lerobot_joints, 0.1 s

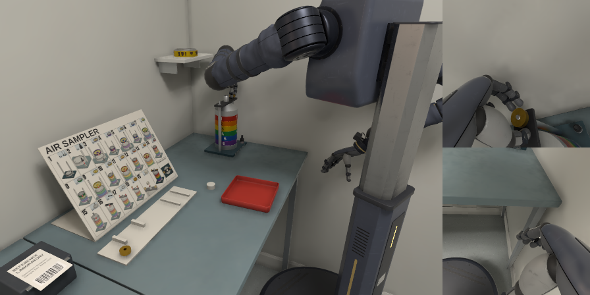R joints -57 25 -6 115 25 -18 15, 150 -201 -13, -7 37 -93, 100 -3 -8, 96, tips 15 -12 123, 21 106 124, 4 106 125, -13 107 122, -28 104 102. L joints 64 6 -60 62 55 -63 -1, 656 -54 255, 0 0 -100, -68 74 0, 35, tips 15 -21 125, 24 -71 125, 6 -72 125, -10 -40 66, -21 -39 60. Torso joints 845. Camera -404 827 572, 73 -56 -40, -61 -79 -1
{"right_j1.pos": -57.1, "right_j2.pos": 24.8, "right_j3.pos": -6.5, "right_j4.pos": 114.8, "right_j5.pos": 25.4, "right_j6.pos": -18.0, "right_j7.pos": 15.0, "right_grip.pos": 100, "right_thumb_x.pos": 14.9, "right_thumb_y.pos": -12.1, "right_thumb_z.pos": 123.1, "right_index_x.pos": 21.1, "right_index_y.pos": 105.7, "right_index_z.pos": 124.2, "right_middle_x.pos": 4.0, "right_middle_y.pos": 106.4, "right_middle_z.pos": 125.3, "right_ring_x.pos": -12.5, "right_ring_y.pos": 106.7, "right_ring_z.pos": 121.6, "right_little_x.pos": -28.2, "right_little_y.pos": 104.4, "right_little_z.pos": 102.2, "left_j1.pos": 64.2, "left_j2.pos": 6.0, "left_j3.pos": -59.5, "left_j4.pos": 62.3, "left_j5.pos": 55.0, "left_j6.pos": -62.9, "left_j7.pos": -1.4, "left_grip.pos": 37, "left_thumb_x.pos": 14.8, "left_thumb_y.pos": -21.2, "left_thumb_z.pos": 124.7, "left_index_x.pos": 24.2, "left_index_y.pos": -71.5, "left_index_z.pos": 125.2, "left_middle_x.pos": 6.3, "left_middle_y.pos": -71.8, "left_middle_z.pos": 125.0, "left_ring_x.pos": -9.7, "left_ring_y.pos": -40.2, "left_ring_z.pos": 65.7, "left_little_x.pos": -21.3, "left_little_y.pos": -39.2, "left_little_z.pos": 59.8, "t1.pos": 844.9}

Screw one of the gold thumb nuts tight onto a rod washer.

{"right_j1.pos": -57.1, "right_j2.pos": 24.8, "right_j3.pos": -6.5, "right_j4.pos": 114.8, "right_j5.pos": 25.4, "right_j6.pos": -18.0, "right_j7.pos": 15.0, "right_grip.pos": 100, "right_thumb_x.pos": 14.9, "right_thumb_y.pos": -12.0, "right_thumb_z.pos": 123.1, "right_index_x.pos": 21.1, "right_index_y.pos": 105.6, "right_index_z.pos": 124.3, "right_middle_x.pos": 3.9, "right_middle_y.pos": 106.3, "right_middle_z.pos": 125.3, "right_ring_x.pos": -12.6, "right_ring_y.pos": 106.7, "right_ring_z.pos": 121.6, "right_little_x.pos": -28.2, "right_little_y.pos": 104.3, "right_little_z.pos": 102.2, "left_j1.pos": 63.5, "left_j2.pos": 6.1, "left_j3.pos": -60.4, "left_j4.pos": 65.4, "left_j5.pos": 47.5, "left_j6.pos": -64.2, "left_j7.pos": 11.6, "left_grip.pos": 37, "left_thumb_x.pos": 14.6, "left_thumb_y.pos": -21.3, "left_thumb_z.pos": 124.8, "left_index_x.pos": 24.6, "left_index_y.pos": -71.4, "left_index_z.pos": 125.1, "left_middle_x.pos": 6.3, "left_middle_y.pos": -71.8, "left_middle_z.pos": 125.4, "left_ring_x.pos": -9.8, "left_ring_y.pos": -40.2, "left_ring_z.pos": 65.7, "left_little_x.pos": -20.9, "left_little_y.pos": -39.3, "left_little_z.pos": 59.5, "t1.pos": 844.9}
